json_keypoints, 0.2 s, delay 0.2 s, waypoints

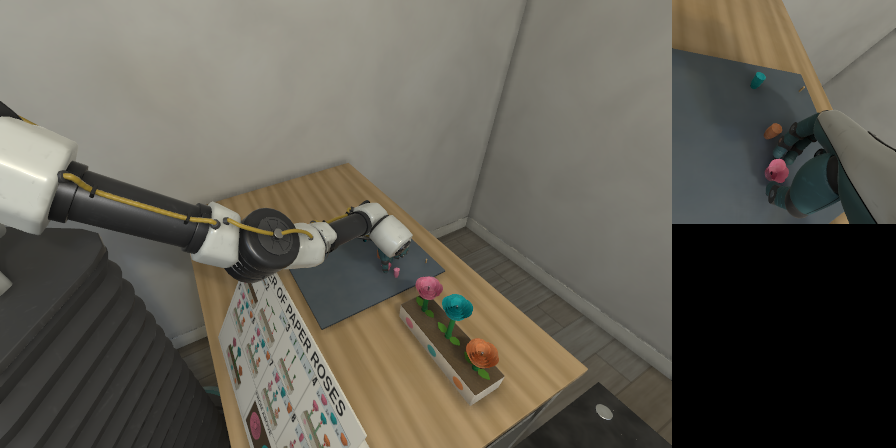R 396 -643 33, 0 0 -100, 99 -17 0, 27, tips 15 25 124, 24 67 126, 6 67 125, -10 40 66, -21 39 59. Base. Camera -237 -586 697, 77 10 -63, 9 -99 -5
{"arm": {"points": [395.3, -642.8, 153.4, 372.7, -638.7, 33.3, 418.7, -646.7, 33.5], "thumb": [15.1, 25.4, 124.0], "index": [24.0, 67.0, 125.5], "middle": [6.4, 67.1, 125.2], "ring": [-10.0, 39.7, 66.1], "little": [-21.0, 39.3, 59.4]}, "base": [0.0, 0.0, 0.000]}

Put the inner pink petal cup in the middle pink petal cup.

{"arm": {"points": [395.3, -641.8, 154.1, 375.3, -638.2, 34.0, 416.2, -645.3, 34.2], "thumb": [15.1, 28.4, 124.0], "index": [23.0, 63.9, 125.5], "middle": [6.4, 64.7, 125.2], "ring": [-10.0, 40.7, 66.1], "little": [-21.4, 39.3, 59.5]}, "base": [0.0, 0.2, -0.001]}
